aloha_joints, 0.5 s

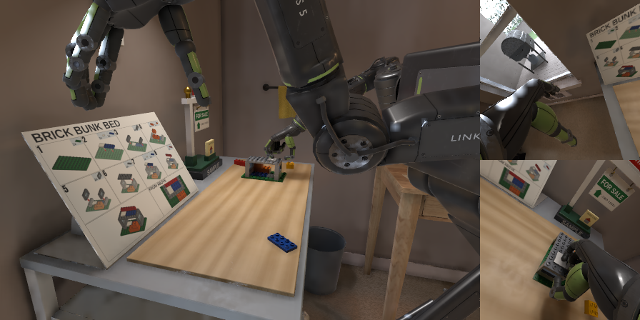R joints 69 123 -95 131 54 -32 55, 276 -487 82, 7 9 -99, 92 -40 3, 22, tips 17 21 106, 17 73 109, 6 44 74, -10 40 66, -21 39 59. L joints 75 -23 16 84 -31 -115 -13, 581 135 337, 0 0 -100, -100 0 0, 96, tips 15 12 123, 21 -106 124, 4 -106 125, -13 -107 122, -28 -104 102. Torso joints 343. Base. Camera 510 443 348, -9 -96 -27, -100 9 0
[1.312, -0.408, 0.279, 1.459, -0.547, -2.011, -0.232, 1.00, 0.015, 0.012, 0.123, 0.021, -0.106, 0.124, 0.004, -0.106, 0.125, -0.013, -0.107, 0.122, -0.028, -0.104, 0.102, 1.197, 2.142, -1.651, 2.282, 0.949, -0.562, 0.955, 0.23, 0.017, 0.021, 0.106, 0.017, 0.073, 0.109, 0.006, 0.044, 0.074, -0.010, 0.040, 0.066, -0.021, 0.039, 0.059, 0.343, 0.000, 0.000, 0.000]

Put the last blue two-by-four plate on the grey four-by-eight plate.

[1.313, -0.406, 0.282, 1.460, -0.546, -2.011, -0.234, 1.00, 0.015, 0.012, 0.123, 0.021, -0.106, 0.124, 0.004, -0.106, 0.125, -0.013, -0.107, 0.122, -0.028, -0.104, 0.102, 1.173, 2.143, -1.595, 2.287, 1.010, -0.589, 0.927, 0.24, 0.017, 0.020, 0.106, 0.016, 0.075, 0.108, 0.006, 0.044, 0.074, -0.010, 0.040, 0.066, -0.022, 0.039, 0.059, 0.343, 0.000, 0.000, 0.000]
